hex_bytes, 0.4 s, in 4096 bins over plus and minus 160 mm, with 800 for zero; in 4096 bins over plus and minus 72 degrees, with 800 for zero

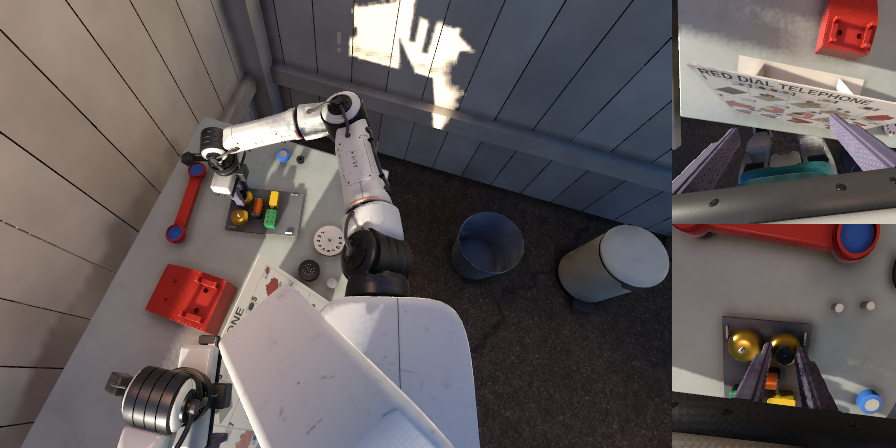R -275 1015 480, 0 100 0, 17 0 99, 33. L -201 740 -22, 0 100 0, 3 0 100, 128. Base. Camera 1058, -1 93 36, 100 1 0

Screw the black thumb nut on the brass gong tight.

7FE7FF8048018007F6D9B800800800800800800000800800800
